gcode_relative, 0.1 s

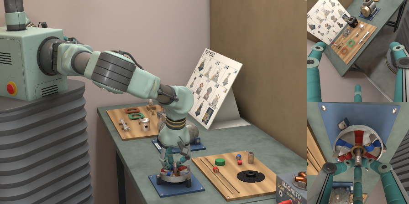R 162 -508 59, 18 23 -96, -39 91 15, 11, tips 0 -14 147, 12 8 146, -10 6 145. L 397 212 307, 30 -69 -66, -92 -40 0, 142, tips 0 82 147, 71 -41 147, -71 -41 147. Base. Camera -1007 -1310 669, 77 57 -28, 59 -81 -4

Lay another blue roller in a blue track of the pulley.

T1 G91 G1 X0.0 Y0.0 Z0.0 A0.0 B0.0 C0.0 S7.0
T1 M100 (thumb) 0.0 -0.9 0.6
T1 M100 (index) 1.0 2.3 1.4
